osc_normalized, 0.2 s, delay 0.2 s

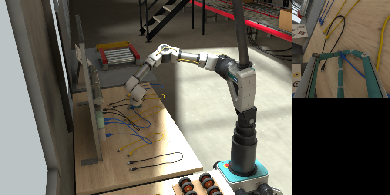R 675 -342 12, 6 -74 -67, -5 66 -75, 10, tips 0 -9 199, 12 3 198, -12 3 199. Base. Camera 963 1562 986, -18 -88 -43, -97 23 -7

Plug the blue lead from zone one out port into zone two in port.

[-0.007, 0.136, 0.141, -0.006, -0.009, 0.208, 1.00, 0.000, -0.008, 0.009, -0.007, -0.005, 0.005, 0.006, 0.001, -0.002, 0.000, 0.000, 0.000]
